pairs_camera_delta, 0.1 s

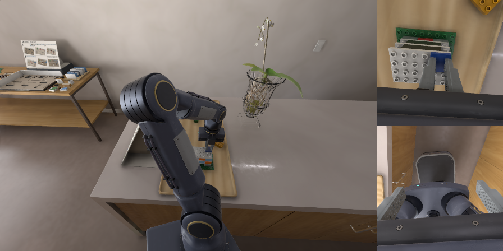R 405 213 120, 0 72 70, 24 67 -70, 110. L 100 108 712, 0 72 69, 100 4 -5, 13. Base. Head 76 44. Camera 680, 0 -72 -70

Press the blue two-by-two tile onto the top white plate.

R: position x=+1 y=-2 z=+1 | L: position x=+1 y=-8 z=-7 rotation rx=-0.1 ry=+0.1 rz=-0.1 grip=-1 | base forward=+0 left=+0 turn_left=+0.0
